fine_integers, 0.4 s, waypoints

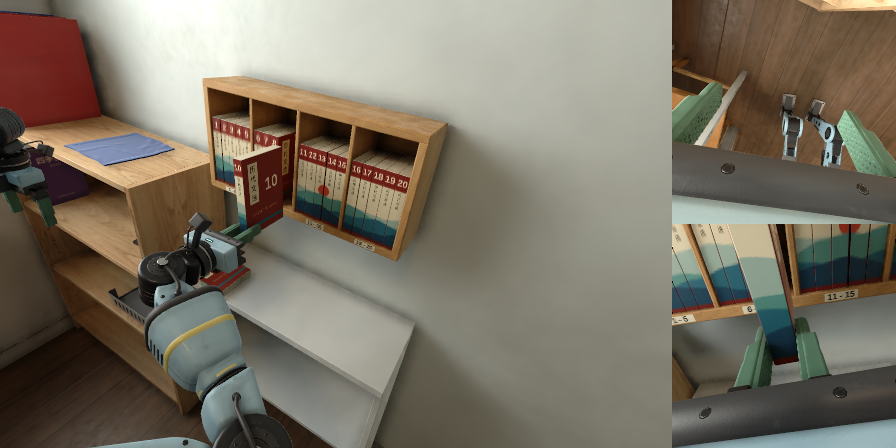R 622 -283 298, 99 -14 -1, -14 -99 7, 22. L 505 249 222, 0 0 -100, 0 -100 0, 110. Base. Camera 128 -628 685, 82 25 -52, 36 -93 12
62198,-28281,29752,21265,-741,21051,2186,50536,24884,22189,-31414,-4,4,11000,0,0,0

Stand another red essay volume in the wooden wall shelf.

62624,-27712,31000,21363,-1458,21566,0,50495,24864,22202,-31417,-4,-2,11000,3,-6,0
